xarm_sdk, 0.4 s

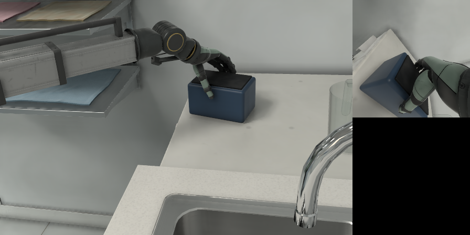R 609 -599 87, -2 -46 -89, 96 -25 11, 96, tips 15 -8 123, 21 114 118, 5 112 123, -13 109 120. Camera -465 -743 589, 85 22 -49, 21 -98 -7
arm.set_servo_cartesian([609.3, -598.8, 87.0, 173.2, 26.7, 72.3])
arm.set_gripper_position(850)
arm.move_thumb(15.3, -8.5, 123.0)
arm.move_index(21.2, 113.7, 118.4)
arm.move_middle(4.5, 112.4, 122.9)
arm.move_ring(-12.9, 108.9, 120.2)

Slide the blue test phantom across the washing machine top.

arm.set_servo_cartesian([515.9, -601.1, 85.5, 173.5, 26.6, 72.2])
arm.set_gripper_position(811)
arm.move_thumb(14.7, 19.2, 125.1)
arm.move_index(20.5, 96.9, 123.5)
arm.move_middle(3.9, 95.0, 124.9)
arm.move_ring(-10.9, 101.9, 122.2)
